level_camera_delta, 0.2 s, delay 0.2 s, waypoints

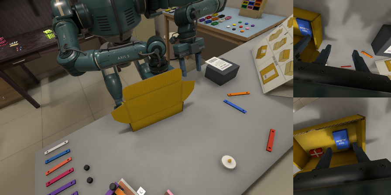R 10 423 404, 4 99 -14, 93 1 36, 58. L 141 371 488, 13 93 -33, 93 0 38, 60. Base. Camera 1198, -10 72 69, 99 14 0

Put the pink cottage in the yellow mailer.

R500477500500500500500 B500500500
